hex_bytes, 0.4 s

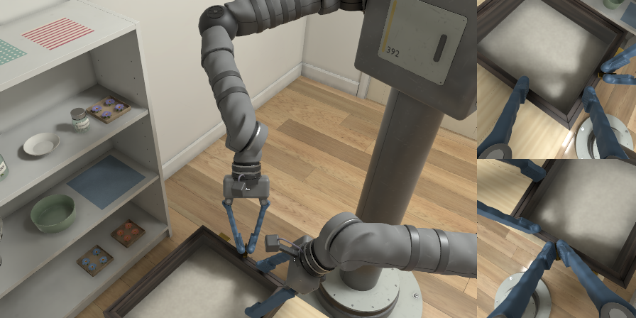R 21 800 589, 0 85 -53, -100 1 2, 3. L 49 802 485, -57 81 13, 22 0 98, 96. Camera 878, 0 67 74, 100 -1 0

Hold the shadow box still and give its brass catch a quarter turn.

8067F58029F27FA518FFF80180180180080080039C
